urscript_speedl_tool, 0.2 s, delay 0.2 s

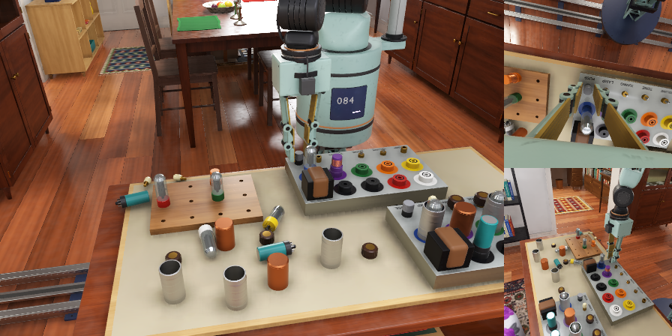R 101 526 954, 0 100 0, 98 0 19, 30. Base. Camera 617, -2 52 86, 100 3 0

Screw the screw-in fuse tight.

speedl(in_tool([0.000, 0.000, 0.000, 0.00, 0.00, -0.02]), a=5)
rq_move(231)
set_base([0.000, 0.000, 0.00])
